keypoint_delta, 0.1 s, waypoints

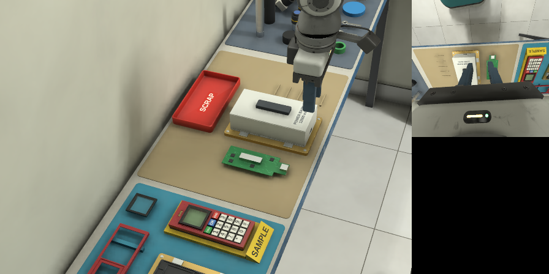R 137 737 841, -1 100 0, -36 0 -93, 33. Camera 896, -5 70 71, 100 7 0

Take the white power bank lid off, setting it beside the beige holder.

R449514562499499501504500500
